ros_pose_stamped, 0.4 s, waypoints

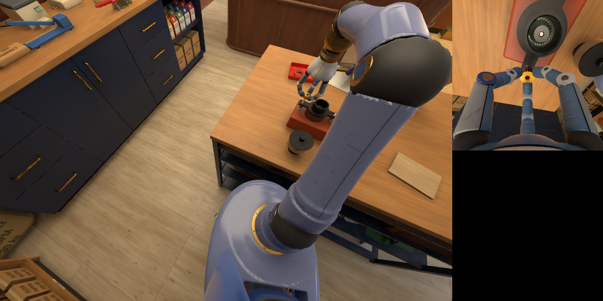R 546 -90 158, 0 0 -100, -84 54 0, 19, tips 0 -18 146, 15 9 146, -15 9 146. Base. Head 8 62. Camera 4 160 628, 47 6 -88, 14 -99 0
pose: {position: {x: 0.5456, y: -0.0896, z: 0.1584}, orientation: {x: -0.478, y: 0.878, z: 0.001, w: 0.002}}
gripper: {position: 0.0193}
thumb: {thumb_x: 0.0000, thumb_y: -0.0179, thumb_z: 0.1460}
index: {index_x: 0.0151, index_y: 0.0088, index_z: 0.1463}
middle: {middle_x: -0.0152, middle_y: 0.0087, middle_z: 0.1461}
base: {forward: 0.0000, left: 0.0000, turn_left: 0.000}
head: {pan: 0.138, tilt: 1.081}

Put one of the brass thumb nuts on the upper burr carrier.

pose: {position: {x: 0.5456, y: -0.0888, z: 0.1471}, orientation: {x: -0.478, y: 0.878, z: 0.001, w: 0.002}}
gripper: {position: 0.0039}
thumb: {thumb_x: 0.0000, thumb_y: -0.0096, thumb_z: 0.1430}
index: {index_x: 0.0039, index_y: 0.0027, index_z: 0.1409}
middle: {middle_x: -0.0051, middle_y: 0.0027, middle_z: 0.1407}
base: {forward: 0.0000, left: -0.0001, turn_left: 0.000}
head: {pan: 0.135, tilt: 1.080}
